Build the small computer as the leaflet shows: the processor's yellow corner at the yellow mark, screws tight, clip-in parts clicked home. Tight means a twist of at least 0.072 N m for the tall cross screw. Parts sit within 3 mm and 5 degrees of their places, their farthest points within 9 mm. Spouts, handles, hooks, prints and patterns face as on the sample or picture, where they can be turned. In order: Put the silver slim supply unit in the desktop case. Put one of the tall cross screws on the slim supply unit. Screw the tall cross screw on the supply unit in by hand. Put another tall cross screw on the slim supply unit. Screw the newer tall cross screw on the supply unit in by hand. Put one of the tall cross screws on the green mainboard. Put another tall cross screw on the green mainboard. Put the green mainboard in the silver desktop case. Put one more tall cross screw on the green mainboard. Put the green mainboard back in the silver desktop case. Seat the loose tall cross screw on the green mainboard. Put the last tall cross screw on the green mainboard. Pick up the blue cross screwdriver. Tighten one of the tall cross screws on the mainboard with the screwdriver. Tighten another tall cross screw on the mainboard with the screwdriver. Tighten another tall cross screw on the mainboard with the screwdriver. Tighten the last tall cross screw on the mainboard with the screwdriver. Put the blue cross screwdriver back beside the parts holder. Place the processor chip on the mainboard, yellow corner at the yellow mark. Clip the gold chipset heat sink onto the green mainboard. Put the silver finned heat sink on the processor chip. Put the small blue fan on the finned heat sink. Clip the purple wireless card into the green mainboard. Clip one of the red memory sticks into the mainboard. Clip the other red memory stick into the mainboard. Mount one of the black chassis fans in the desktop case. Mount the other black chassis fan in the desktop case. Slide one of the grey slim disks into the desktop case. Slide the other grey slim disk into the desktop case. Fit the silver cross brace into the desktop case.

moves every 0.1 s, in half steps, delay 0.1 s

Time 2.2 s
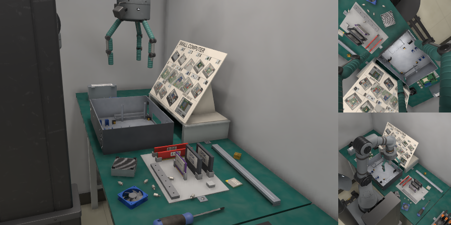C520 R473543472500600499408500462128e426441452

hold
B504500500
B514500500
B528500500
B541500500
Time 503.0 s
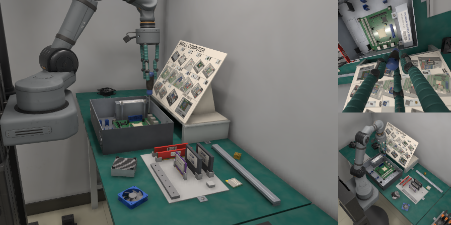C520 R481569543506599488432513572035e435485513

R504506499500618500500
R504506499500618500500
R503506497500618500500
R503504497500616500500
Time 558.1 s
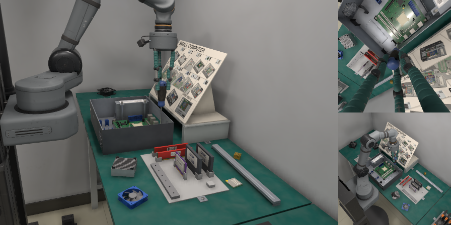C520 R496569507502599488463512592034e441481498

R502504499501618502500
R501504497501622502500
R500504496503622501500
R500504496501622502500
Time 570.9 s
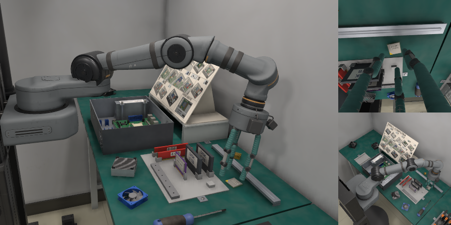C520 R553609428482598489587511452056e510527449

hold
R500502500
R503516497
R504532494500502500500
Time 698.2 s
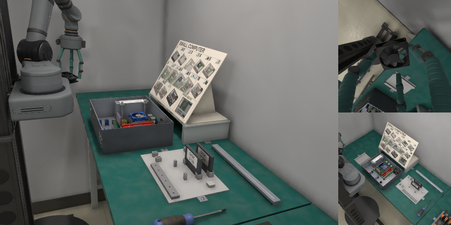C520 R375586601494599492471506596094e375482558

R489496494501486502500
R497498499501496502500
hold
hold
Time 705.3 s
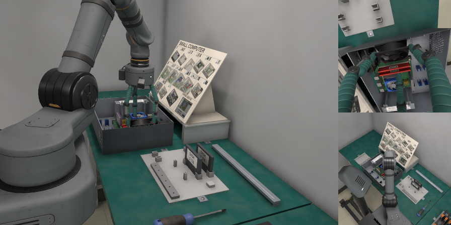C520 R477596485500600500439500421094e460488440

R501514493
R503514492
R502508495
hold
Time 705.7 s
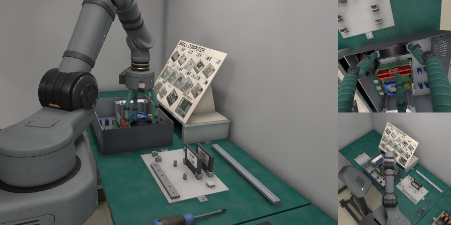C520 R477599484500600500439500421094e461488441

hold
R491500510498500501500
R480502519496500500500
R462506518493500499500
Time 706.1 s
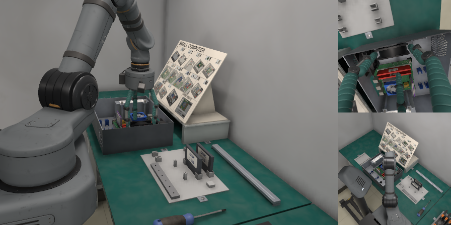C520 R476599485500600499439499421094e461489442

R449508508490500496500
R444510501490500496500
R445510498490498496500
R457512500492500497500
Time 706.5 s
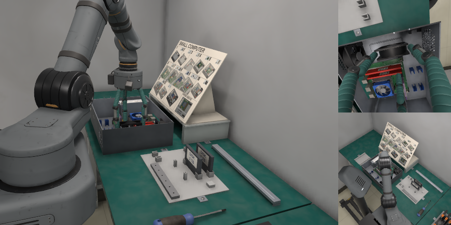C520 R465601486502600492439495421094e455492446

R468514502493500499500
R483516500
R496514500
R501508497500500500500
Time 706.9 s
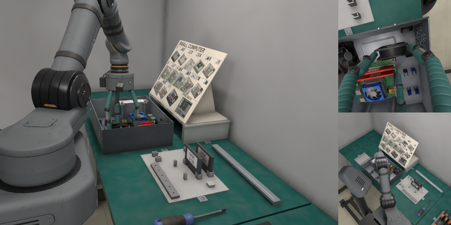C520 R460604487504599488439493421094e450494450

hold
hold
R500500500500500500500
hold
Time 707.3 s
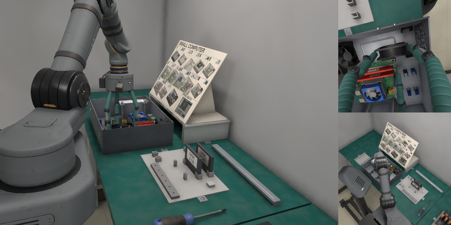C520 R460604486505599488439493421094e450494450

hold
hold
R500500500500500500510
hold
hold
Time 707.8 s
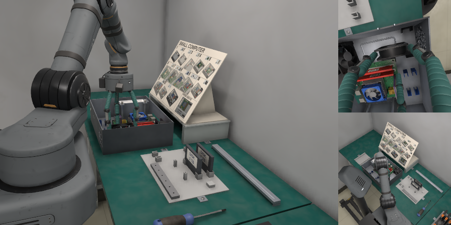C520 R460604486505599488439493421095e450494450

hold
hold
hold
hold
R505496491503500503500
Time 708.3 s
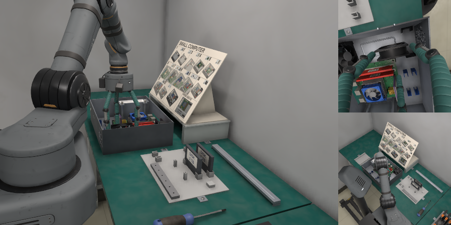C520 R460604486505599488439493421104e450494450

R509490484508502503500
R514484475510502504500
R510480472510500504500
R510480472510500504500
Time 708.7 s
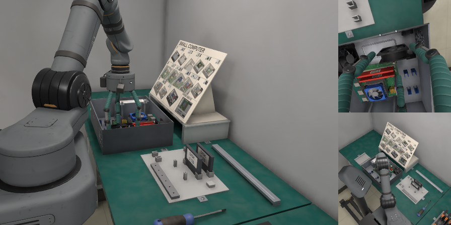C520 R461603483502600493439496421104e451490446

R510482477510500503500
R507490484505500502500
R502496495
hold
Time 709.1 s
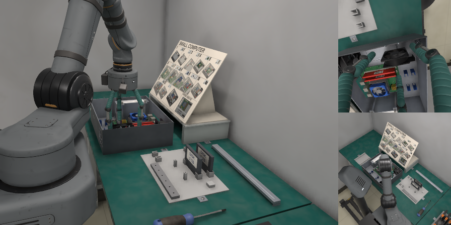C520 R463599478500600500439500421104e453485437

R498500501500500500460
R500500500500500500460
R500500500500500500460
R500500500500500500460
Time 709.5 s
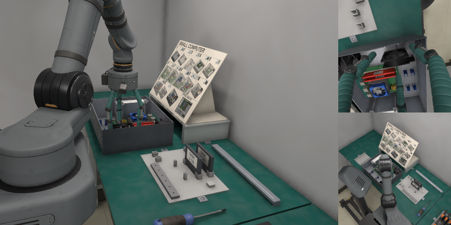C520 R463599478500600500439500421097e453485437

R500500500500500500460
R500500500500500500460
R500500500500500500460
R500500500500500500465
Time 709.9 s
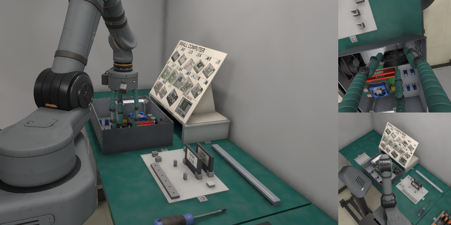C520 R463599478500600500439500421063e453485437

hold
hold
hold
hold
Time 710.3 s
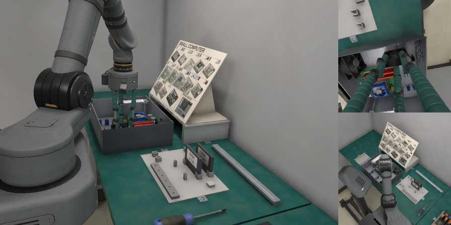C520 R463599478500600500439500421038e453485437

hold
hold
R500482500
R500462500
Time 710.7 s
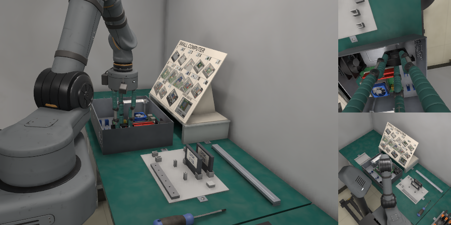C520 R463599478500600500439500421037e453485437

R500446500
R498442501500502500500
R497448503498508501500
R497458503498514501500
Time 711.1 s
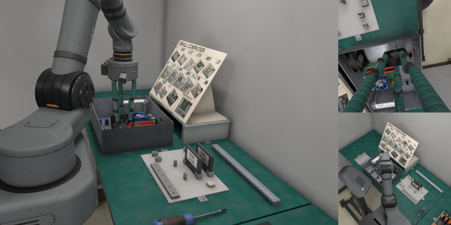C520 R463589479500600500439500421037e452482432

R492474507500524500500
R484488513500534500500
R476498520498550501500
R471504525498562501500
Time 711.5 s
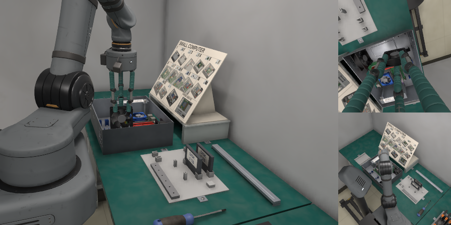C520 R461583480500600500426500433037e450481430

R471508525500568500500
R469508519501570502500
R473512502501568502500
R476514484500566500500
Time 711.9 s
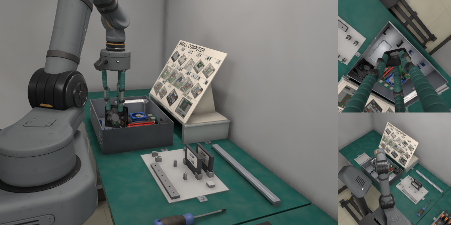C520 R455584485499600499403499476037e446483435

R483514468498570501500
R491510461498574501500e478492479
R497508460498570501500
R497508465498562501500
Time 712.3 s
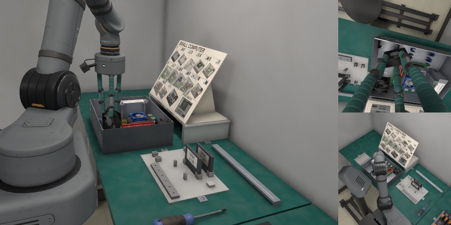C520 R451587479498600499404498527037e442482431

R498506473497546499500
R500504483498530501500
R501500491498516501500
hold
